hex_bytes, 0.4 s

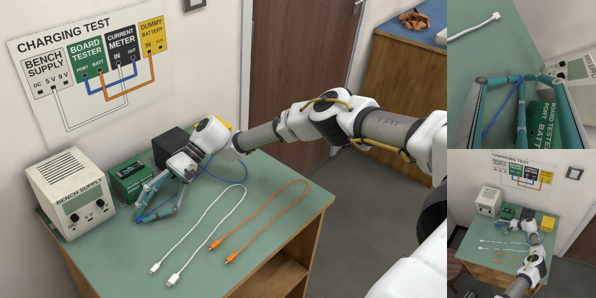R -228 778 668, -65 53 -55, -76 -42 49, 14, tips 0 -13 199, 11 7 200, -12 8 199. Camera 1593, -1 64 77, 100 1 0

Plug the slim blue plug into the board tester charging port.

8007FC803800800800F4F80081E7FE7DB7E97F38157E27F4
